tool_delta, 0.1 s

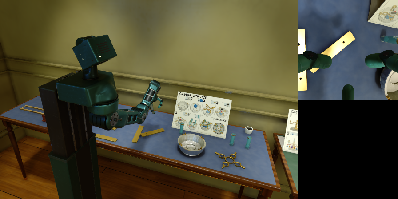R 62 752 1365, 29 95 15, 77 -14 -62, 55, tips 0 -36 141, 32 18 142, -31 18 142. Base. Camera 956, 1 44 90, 100 -3 0

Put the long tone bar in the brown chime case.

R492500515505490500501t500500501i500500500m500500500 B500500500
